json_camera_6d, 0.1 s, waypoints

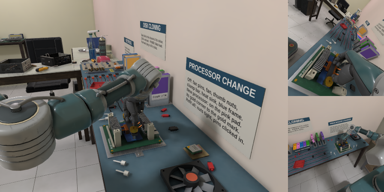R -43 88 731, 2 92 38, -33 -36 87, 33, tips 9 24 124, 24 71 126, 7 71 126, -10 40 66, -21 39 60. Base. Camera 429, -1 -92 -38
{"arm": {"position": [-0.043, 0.088, 0.731], "rotation": [-0.945, 0.139, -0.296, -0.326, -0.359, 0.874], "gripper": 0.033, "thumb": [0.009, 0.024, 0.124], "index": [0.024, 0.071, 0.126], "middle": [0.007, 0.071, 0.126], "ring": [-0.010, 0.040, 0.066], "little": [-0.021, 0.039, 0.060]}, "base": [0.000, 0.000, 0.000]}

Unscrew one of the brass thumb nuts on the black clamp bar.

{"arm": {"position": [-0.057, 0.095, 0.714], "rotation": [-0.947, 0.135, -0.293, -0.322, -0.360, 0.875], "gripper": 0.033, "thumb": [0.018, 0.024, 0.124], "index": [0.024, 0.072, 0.126], "middle": [0.006, 0.071, 0.126], "ring": [-0.010, 0.040, 0.065], "little": [-0.021, 0.040, 0.059]}, "base": [0.000, 0.000, 0.000]}
